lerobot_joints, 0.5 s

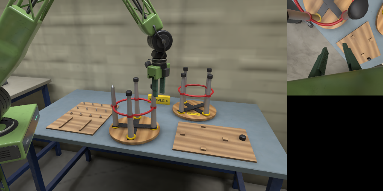R joints 3 31 116 0 33 53, 744 -41 247, 0 0 -100, 83 55 0, 44. Torso joints 655. Base. Camera 422 -827 584, 28 88 -37, 95 -31 -2
{"j1.pos": 3.5, "j2.pos": 31.4, "j3.pos": 116.0, "j4.pos": 0.2, "j5.pos": 32.9, "j6.pos": 52.8, "grip.pos": 42, "t1.pos": 655.0, "forward.pos": 0.0, "left.pos": 0.0, "turn_left.pos": 0.0}

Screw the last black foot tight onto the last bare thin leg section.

{"j1.pos": 5.7, "j2.pos": 40.3, "j3.pos": 103.4, "j4.pos": 0.2, "j5.pos": 36.2, "j6.pos": 22.4, "grip.pos": 42, "t1.pos": 655.0, "forward.pos": -0.1, "left.pos": 0.0, "turn_left.pos": 0.0}
